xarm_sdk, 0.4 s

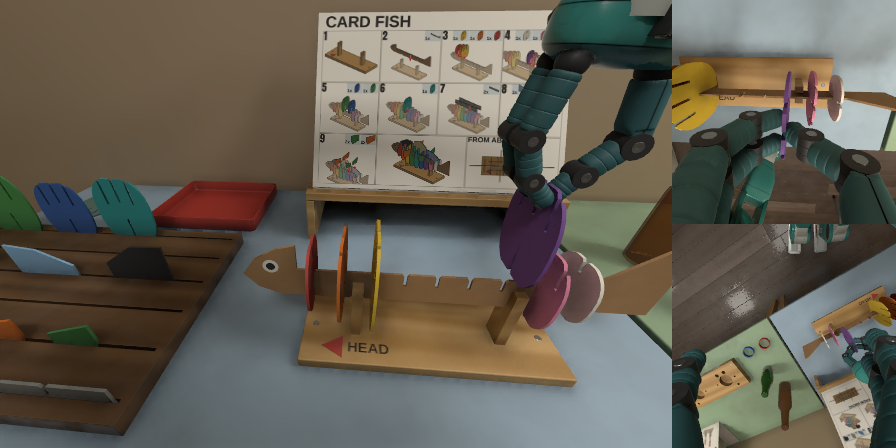R 316 -196 485, 0 0 -100, 0 100 0, 126, tips 0 -75 146, 12 74 147, -12 74 147. L 458 6 190, -3 5 -100, 42 -91 -6, 0, tips 0 8 145, 12 -7 146, -12 -7 147. Base. Head 32 32. Camera 184 47 283, 72 44 -53, 52 -85 0
right.set_servo_cartesian([316.2, -195.9, 484.8, -179.9, 0.3, 179.9])
right.set_gripper_position(850)
right.move_thumb(0.0, -74.9, 145.6)
right.move_index(11.5, 73.6, 146.7)
right.move_middle(-11.5, 73.6, 146.7)
left.set_servo_cartesian([458.0, 6.0, 189.7, -176.7, 0.3, 24.6])
left.set_gripper_position(0)
left.move_thumb(0.0, 7.6, 145.2)
left.move_index(11.5, -7.0, 146.3)
left.move_middle(-11.5, -6.8, 146.6)
base.move(0.0, 0.0, 0.0)
head.move(31.6, 32.1)

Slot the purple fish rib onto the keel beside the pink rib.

right.set_servo_cartesian([316.5, -195.9, 484.5, -179.9, 0.2, 179.9])
left.set_servo_cartesian([455.7, 6.1, 169.3, -175.6, -0.1, 24.6])
left.move_thumb(0.0, -7.1, 138.2)
left.move_index(11.5, 3.2, 142.1)
left.move_middle(-11.5, 5.9, 140.9)
base.move(-0.1, 0.2, 0.0)
head.move(31.5, 32.0)
